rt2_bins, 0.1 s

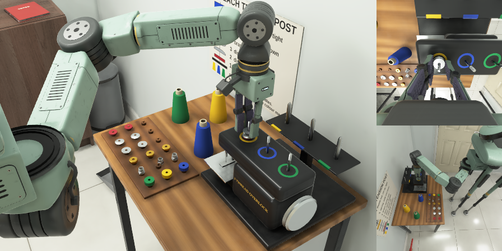R 700 49 174, 0 0 -100, -2 -100 0, 25. Base. Camera 220 -506 715, 40 70 -59, 85 -52 -3

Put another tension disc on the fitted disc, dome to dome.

0 128 128 127 128 128 128 214 128 128 128
